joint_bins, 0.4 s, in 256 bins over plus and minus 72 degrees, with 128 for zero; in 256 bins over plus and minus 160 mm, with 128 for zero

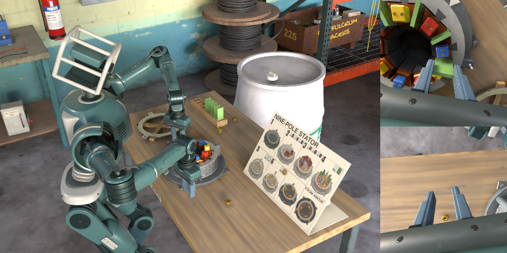R joints 126 71 -123 124 -81 85 21, 361 -301 134, 1 0 -100, -49 87 0, 30. L joints 110 27 -106 117 104 -76 -44, 357 64 123, -2 0 -100, -77 64 1, 33. Torso joints 382. Base. Camera 279 -1450 1130, 7 85 -53, 99 -12 -5

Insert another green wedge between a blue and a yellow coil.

128 128 128 128 128 128 128 69 124 127 125 128 122 131 129 62 128 128 128 128
